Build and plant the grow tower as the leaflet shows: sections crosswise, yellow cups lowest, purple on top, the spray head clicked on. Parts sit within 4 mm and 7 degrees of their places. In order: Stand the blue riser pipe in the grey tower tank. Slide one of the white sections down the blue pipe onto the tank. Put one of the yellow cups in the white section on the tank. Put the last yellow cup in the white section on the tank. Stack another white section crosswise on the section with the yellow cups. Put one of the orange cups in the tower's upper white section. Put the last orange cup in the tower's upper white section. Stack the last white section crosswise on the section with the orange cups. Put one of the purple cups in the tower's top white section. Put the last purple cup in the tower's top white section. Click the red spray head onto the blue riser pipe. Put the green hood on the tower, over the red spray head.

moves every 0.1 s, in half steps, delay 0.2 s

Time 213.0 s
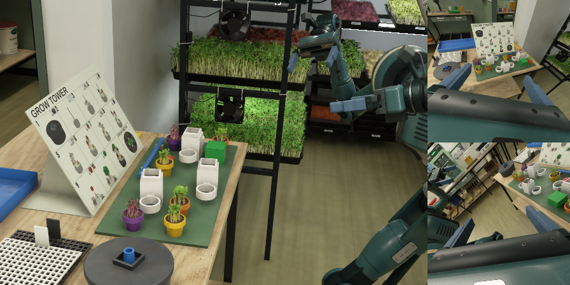C524 R571608628465539415419534548110e619655679 L568594513419534548556517581110e631626434

hold
R500494500 L500494500
R500480500e500480500 L500480500e500482500
R500464500e501464498 L500464500e500462500
R500452500e500452500 L500450500e500452500
R500450500e498452503 L500450500e497452501
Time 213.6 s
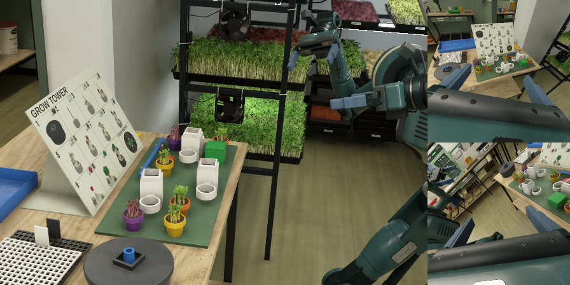C524 R571604628465539415419534548110e619651680 L568590513419534548556517581110e630622434

R500454500e499454502 L500454500e497456501
R500466500e503464495 L500466500e506462499
R500482500 L500482500e508478498
R500496500
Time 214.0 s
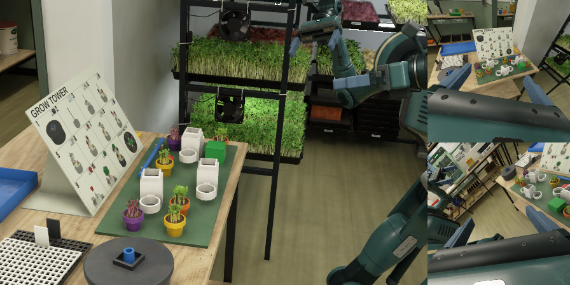C524 R571595628465539415419534548110e619642680 L568580513419534548556517581110e630612434

hold
hold
hold
hold
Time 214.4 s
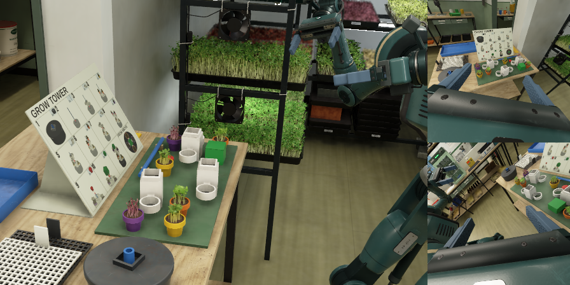C524 R571594628465539415419534548110e620641679 L568580513419534548556517581110e631611434

L500500500 B504502500
B511506501
B521512503
B530517504
B538521505
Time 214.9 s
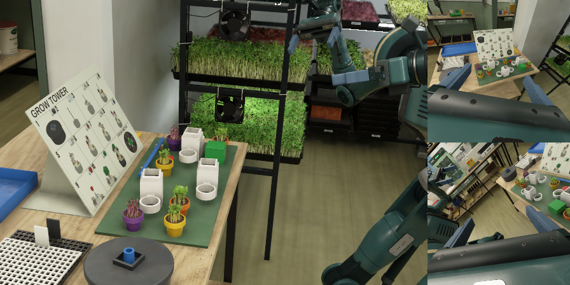C524 R567594625466539415419533548110e615641676 L565580510419534548555517581110e627611431

B544525505
B550529506
B555532507
B559534508
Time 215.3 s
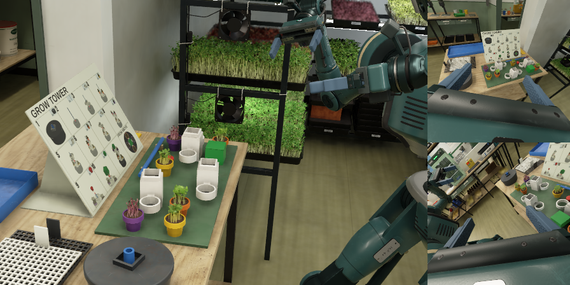C524 R550594610467539414418534547110e598641662 L550580496418534547554517582110e614611417

B562535508
B563535508
B562535508
B559534507
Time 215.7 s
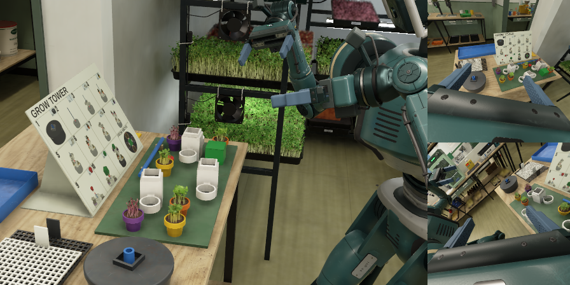C524 R527594589469539413417534545110e573641642 L529580474417534545552517584110e595611398

B557533507
B553530506
B547526506
B540523505
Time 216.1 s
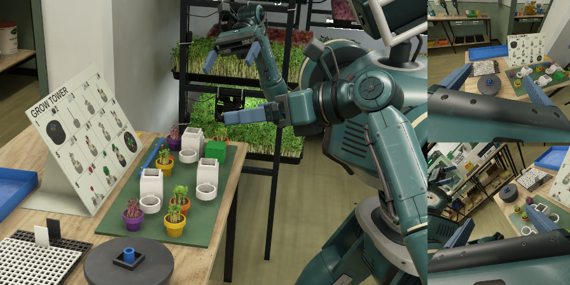C524 R505594568471540413416534543110e551641623 L510580454416534543551517585110e577611379

B532519504
B524514503
B516508502
hold
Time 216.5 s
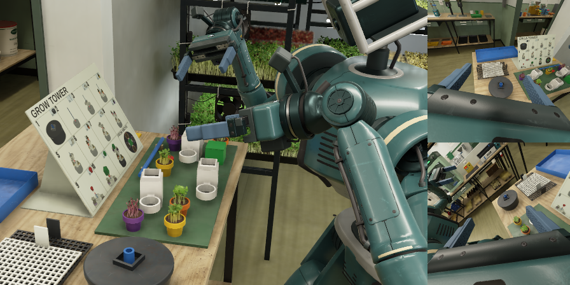C524 R493594556472540413416534542110e538641611 L499580442416534542550517585110e567611367

hold
hold
hold
hold
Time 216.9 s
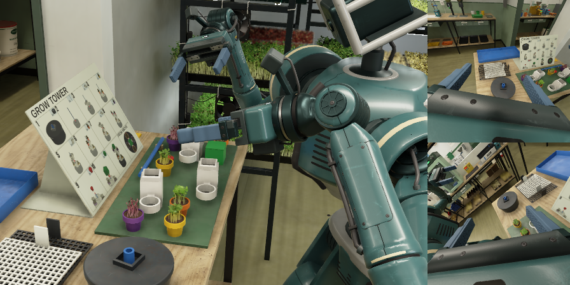C524 R492594555472539412416533542110e536641610 L498580441416534542549517585110e566611366

hold
hold
R496506507504506498460 L503496483500498496500
R492514514508512498460 L505494461502496489500
R486522522514520497460 L510490438502494482500
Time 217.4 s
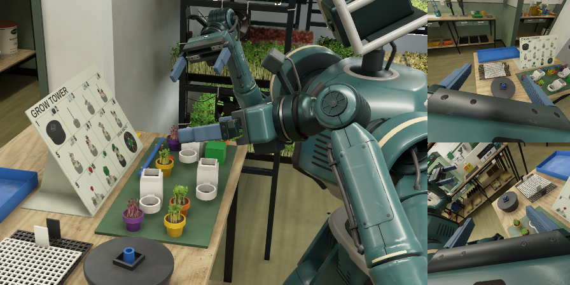C524 R491594555472540413416534542109e536641610 L498580441416534542549517585110e567611366

R483528527516526493460 L513488426501494479500
R482532533518530490460e525490513 L516486418502494478500
R481534535519532488460e537482523 L516486418502494478500
R481536535520532487460e536480522 L516486425501494479500
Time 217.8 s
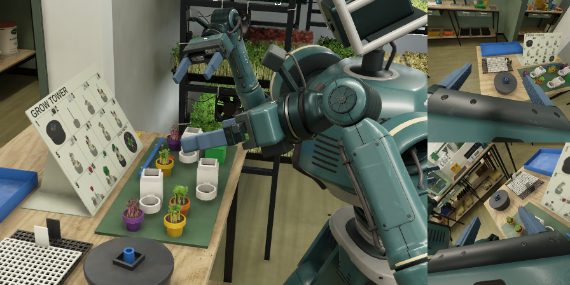C524 R488599560461549422425532558073e540641612 L500578428419544539548510587110e576607364

R481534535520532487466e524482518 L513488437502496482500
R481534538518534486500e524482515 L509492451501496487500
R484534537517534485500e532474520 L506496464501498491500
R485534535515532483500e528474520 L504498482500498496500
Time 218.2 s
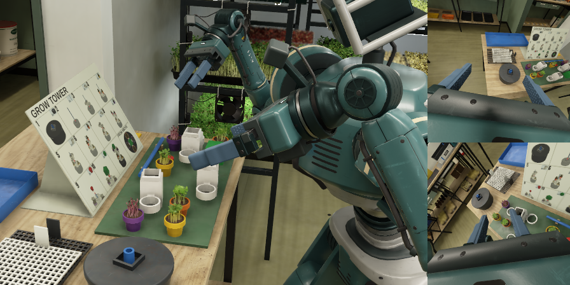C524 R484607567450563440444529577037e546637616 L503575413425554538546502589110e581604363

R485534535513532482500e515476517
R485532535512534481500
R485532535510534480500
R486532534510532480500
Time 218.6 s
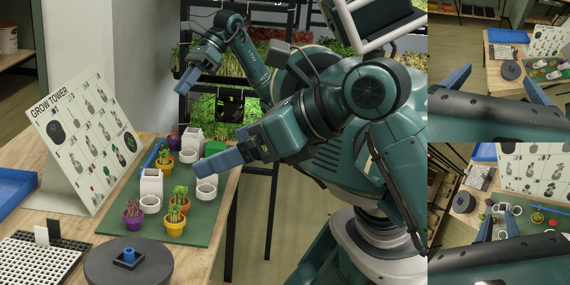C524 R481614575447575460467525591026e550632619 L504574410426556537545500589110e582604363

R488532535508532479500
R488532535507534478500e503470514
R489532533505534480500e508460517
R490532531504532479500e504460517
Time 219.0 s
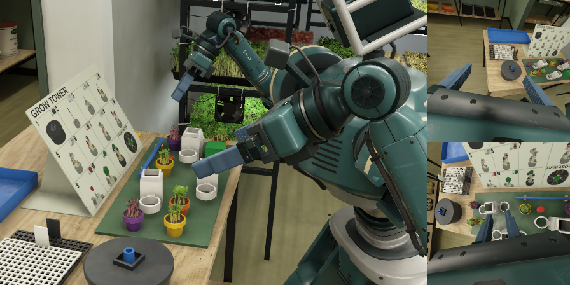C524 R478620582451584477493522597026e550626622 L504574410426556537545500589110e582604363

R490530531502532478500
R489530533499534478500
R490530531499534478500
R491530530498532480500
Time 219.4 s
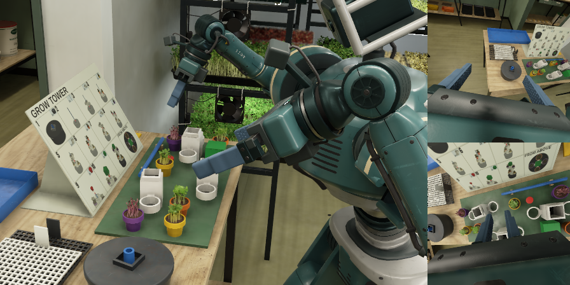C524 R476627589462592490520519596026e550620624 L504574410426556537545500589110e582604363

R492528528497532479500
R492528528495534478500
R490528527494534480500
R490528527493532481500
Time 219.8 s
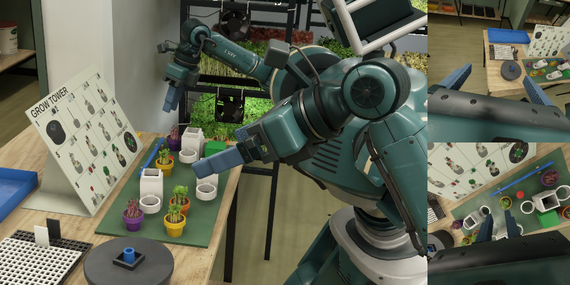C524 R474633595475597495545516588026e547615625 L504574410426556537545500589110e582604363

R491528525490532482500
R491528525488534481500
R490528524488534481500
R490528524489534484500
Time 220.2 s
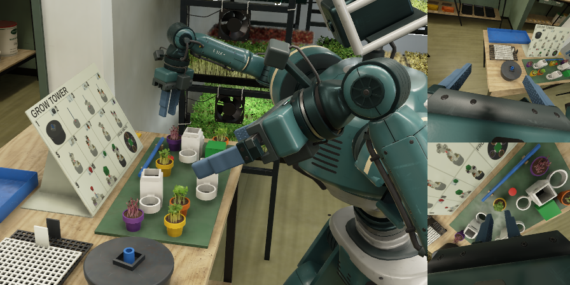C524 R472639600487599494566513574026e544612626 L504574410426556537545500589110e582604363

R490526524488534485500
R488526523485534486500
R488526523483534485500
R487526520484532488500
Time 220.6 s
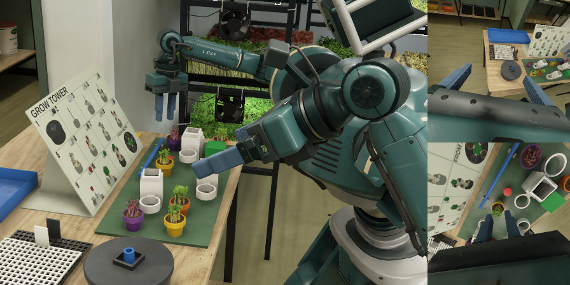C524 R470645605497599487584510554026e542609626 L504574410426556537545500589110e582604363

R489526521484532488500
R487524520483534489500
R486524522482534491500e493486500
R485524521481534493500e493486500
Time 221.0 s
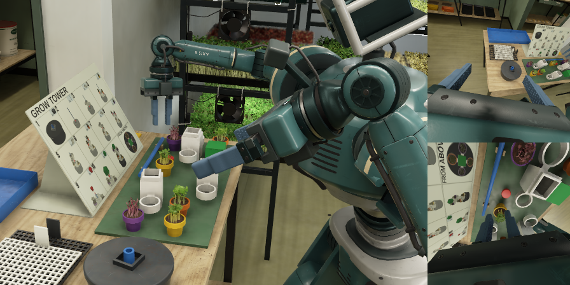C524 R467650610503597475595506532026e540606626 L504574410426556537545500589110e582604363

R486526522481534493500e491494499
R485524521482534496500e491500499
R486522519482532496500
R488520516485528498500
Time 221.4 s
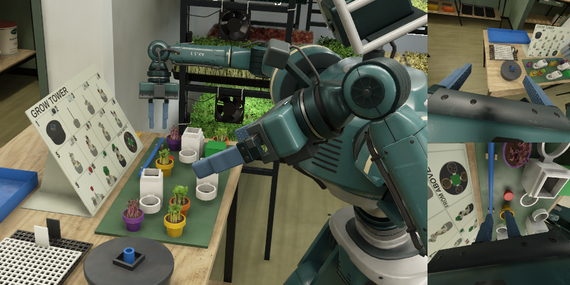C524 R464655614500592461600503507026e538605626 L504574410426556537545500589110e582604363

R489516514487522499500
R491512511488518500500
R493508507493512500500
R497506505
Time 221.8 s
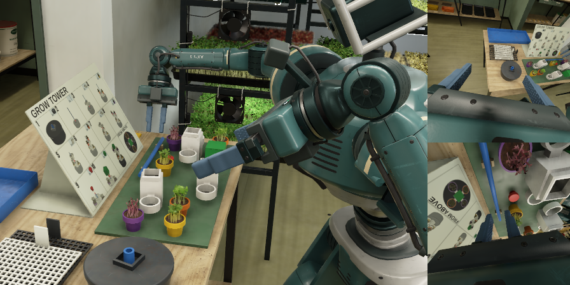C524 R461659617494587452599501488026e537604626 L504574410426556537545500589110e582604363

R499502502500502500500
hold
hold
R500512496
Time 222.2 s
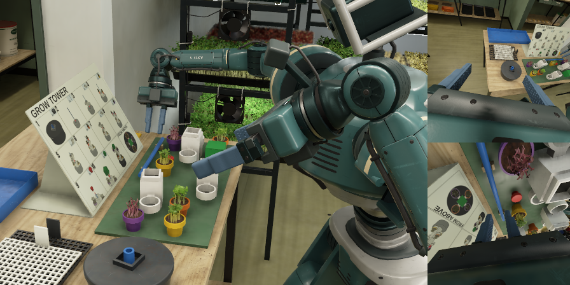C524 R461660618491586450599500484026e537604626 L504574410426556537545500589110e582604363

R499526490
R497540486
R496546483
R496548483
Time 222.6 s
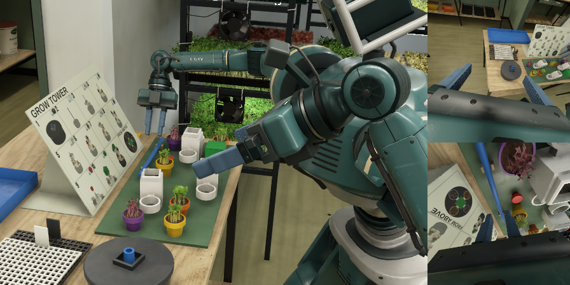C524 R461663617492586450599500484026e537603625 L504574410426556537545500589110e582604363

R498546485
R497540489500502500500e463444491
R498534492e460454489
R497526493e469476490
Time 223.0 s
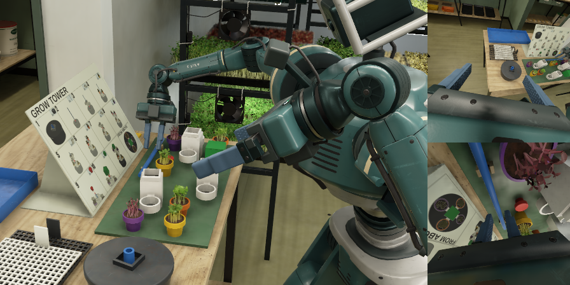C524 R460673613491586450599501484026e531595624 L504574410426556537545500589110e582604363

R499518494 L500498500
R499508497
hold
R500500500
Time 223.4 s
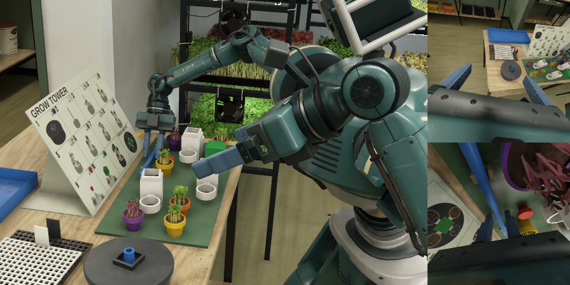C524 R459678612491586451599500483026e527592623 L504574410426556537545500589110e582604363

R500500500500500500481
hold
hold
hold
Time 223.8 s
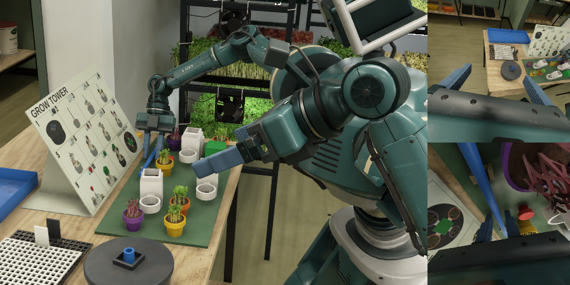C524 R459678612491586450599501483018e527592623 L504574410426556537545500589110e582604363

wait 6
R502500501
hold
hold
hold
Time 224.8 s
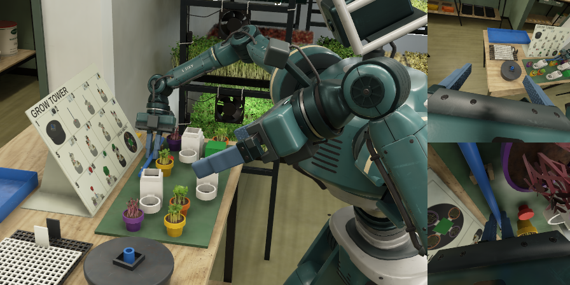C524 R459678612491586450599501483011e527592623 L504574410426556537545500589110e582604363

R501500503
R504498509 B500501502
R508498517500502500500 B501503505
R514498523 B502505507
R517500525500504500500 B503506509
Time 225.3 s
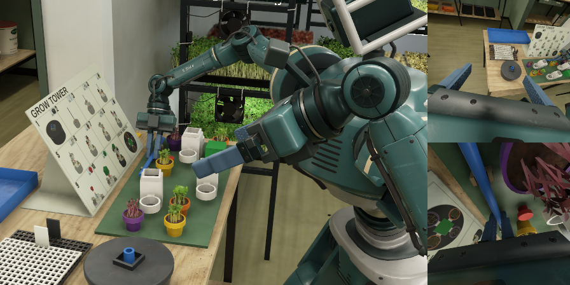C524 R460678613491586450599501483011e528593622 L504574409426556537544500590110e583604362

R519500531500504500500 B504507511
R523502535500506500500 B504508512
R523500538 B504508512
R523500538500506500500 B504508512
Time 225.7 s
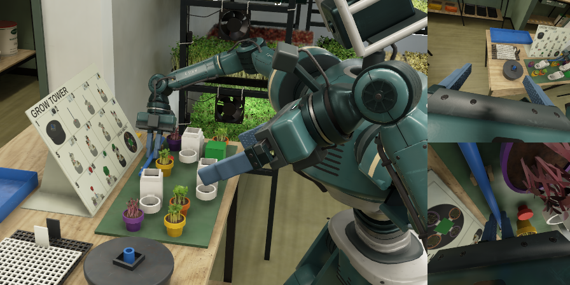C524 R460678612491586450599500483011e532604620 L506574404425556535542500591110e586604359

R522500537 B504508512
R521502534500504500500 B504508511
R517500529500504500500 B504507510
R514500523 B503505508
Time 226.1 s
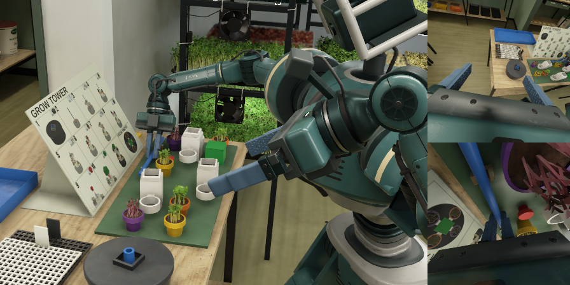C524 R460678613491586450599500483011e532608616 L509574398423556532539500592110e590604356

R508500517500502500500 B502503506
R504500509
hold
hold
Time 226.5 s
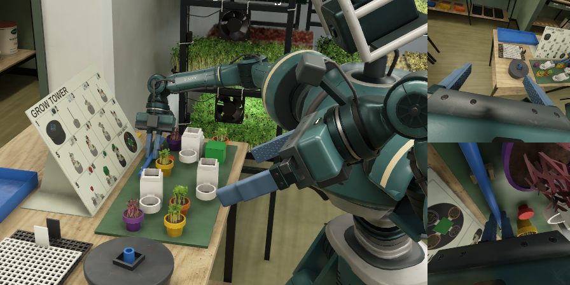C524 R460678612492586450599500484011e531609613 L510574394423556531537500593110e592604354

hold
hold
R500480500
R500458500
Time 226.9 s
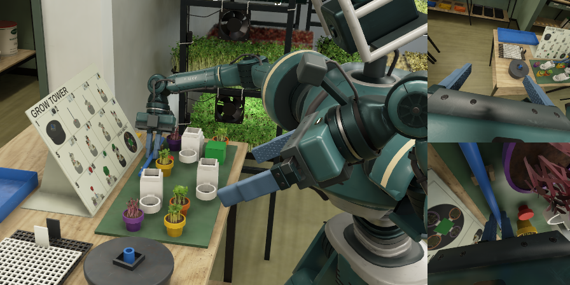C524 R460678612492586450599500484011e531609613 L510574394423556531537500593110e592604354

R502442497501498498500
R502436489501496498500
R504432467506490499500
R506430445513482498500e513510501
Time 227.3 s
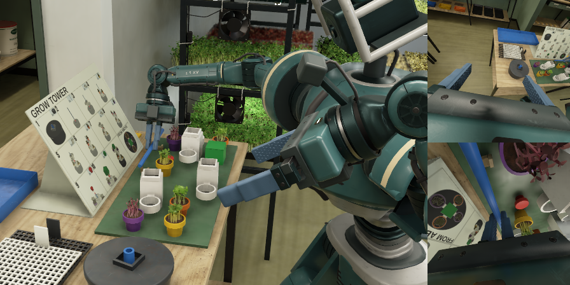C524 R460667612492587451599500485011e534609614 L510574394423556530537500593110e592604354

R506432426517474499500e503508499
R507436417517470499500e496496500
R507442410519466500500
R507444405521466501500
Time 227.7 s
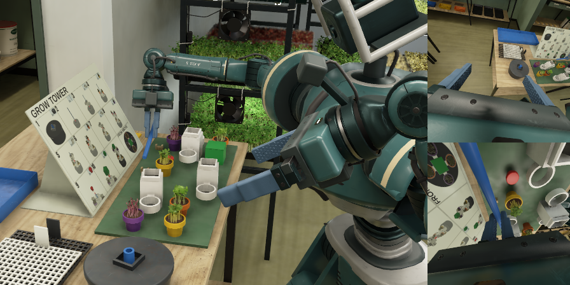C524 R461653598500592460600500501011e535610614 L510574394423556530537500593110e592604354

R508446404521466504500
R508448404520466505500
R507452405520464505500
R504456411520464505500
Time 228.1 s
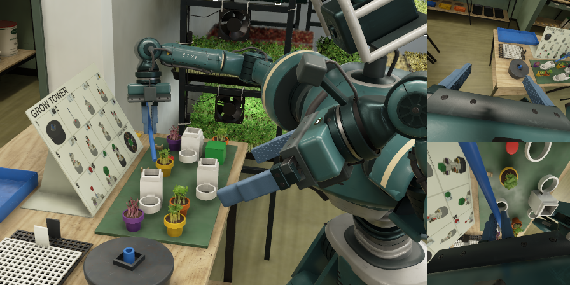C524 R463642578506597476597501526011e529605614 L510574394423556530537500593110e592604354

R502460417519466507500
R502464421517466511500
R503470424517466511500
R501474427518466513500
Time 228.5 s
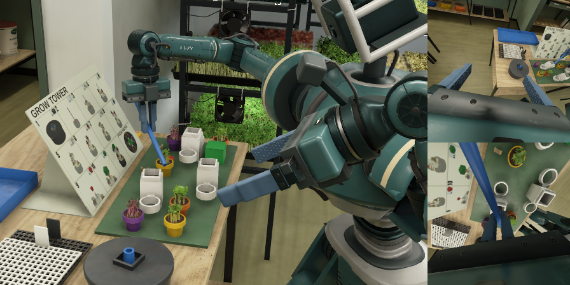C524 R464633560504600492587500549011e519594610 L510574394423556530537500593110e592604354

R500478432518466513500
R499480433515464514500e458452469
R499482433514464516500e458458465
R498484435514466516500
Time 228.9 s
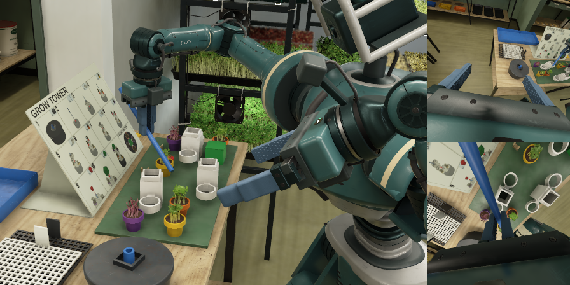C524 R464628546495600505572500569011e509582604 L510574394423556530537500593110e592603354

R497484437513466517500
R495486440512466519500
R497488441509466520500
R497490441509466520500
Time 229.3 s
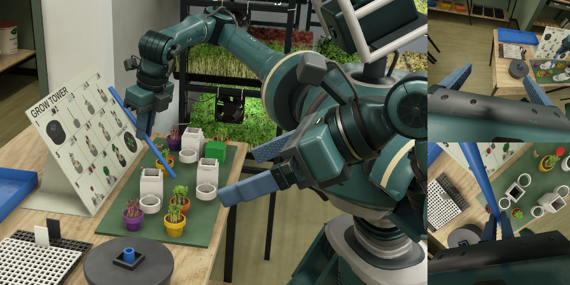C524 R463625532480597512553500585011e502573596 L510574394423556530537500593110e592604354

R497492441509464520500e474474463
R497494441508464521500e474480463
R497494441505466522500
R497496441503466521500
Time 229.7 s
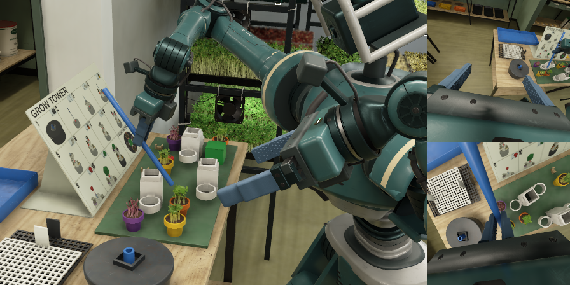C524 R463624520463592511530500596011e496567588 L510574394423556531537500593110e592604354

R495496443503466521500
R495496443501466522500
R498496442501464522500
R498496442498464522500
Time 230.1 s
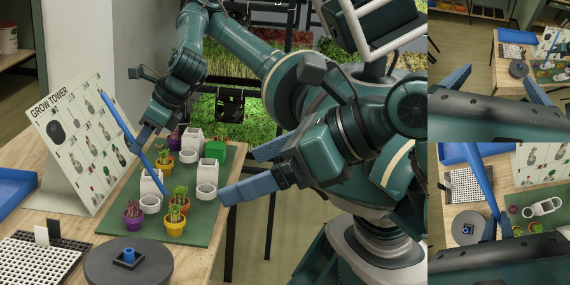C524 R462623508447585502505501600011e493563581 L510574394423556530537500593110e592603354

R499496441498466522500e484502481
R499496441496466521500
R499496441495466520500
R500496439493464522500
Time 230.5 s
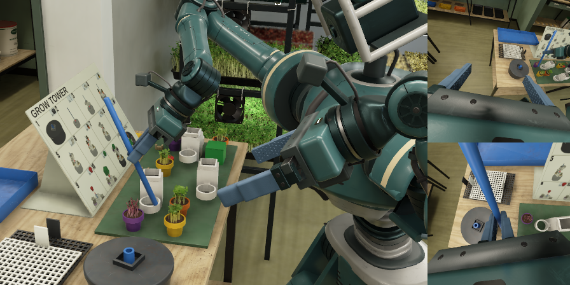C524 R462622496436576487481501598011e490562576 L510574394423556530537500593110e592604354

R502496440492464521500
R502496440490466520500e491502485
R502498440490466520500e493496484
R504500441488468519500e491502485
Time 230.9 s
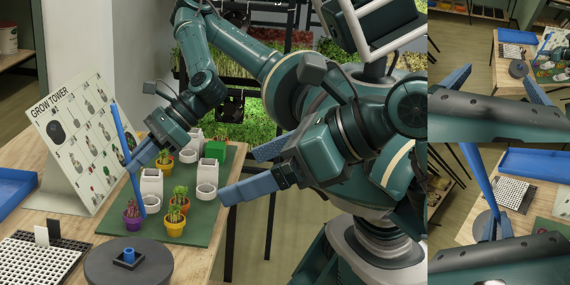C524 R462621483431564466457501590011e488563572 L510574394423556531537500593110e592603354

R504500448489470517500e488516493
R503504457490476513500
R502510471492482509500
R501516479494488506500
